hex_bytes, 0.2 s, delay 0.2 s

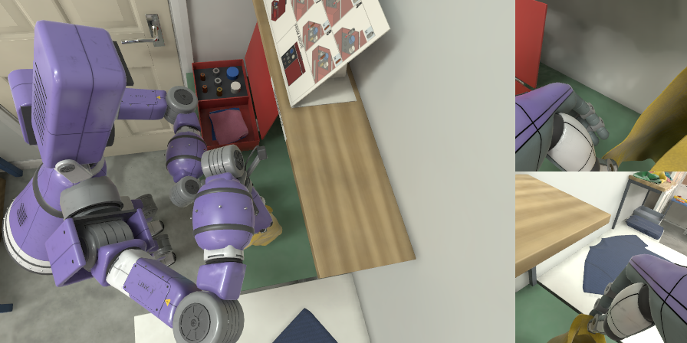R 100 772 173, 27 96 12, 40 0 -91, 0, tips 17 40 125, 21 52 126, 3 48 126, -13 47 121. L 74 942 254, 60 71 -38, -54 0 -84, 26, tips 15 -26 125, 21 -67 125, 4 -67 125, -13 -66 122. Base. Camera 1113, 10 93 36, 99 -11 0

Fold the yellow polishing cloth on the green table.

800800800800800800FFD80080080080080080080080080080080080080D82F809800800800DFE7F47E3804800829801800829801800832801800800800
